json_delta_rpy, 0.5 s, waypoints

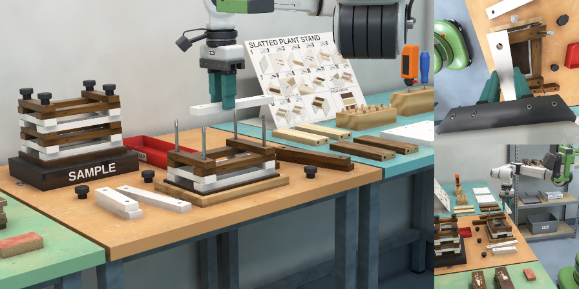R 717 54 1006, 0 0 -100, 99 11 0, 29. Base. Camera -577 856 1280, 83 -50 -23, -52 -85 -3

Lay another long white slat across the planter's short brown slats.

{"arm": {"position": {"x": -0.8, "y": -2.5, "z": -38.2}, "rotation": {"roll": 0.0, "pitch": -0.3, "yaw": 0.5}, "grip": 0.01}}
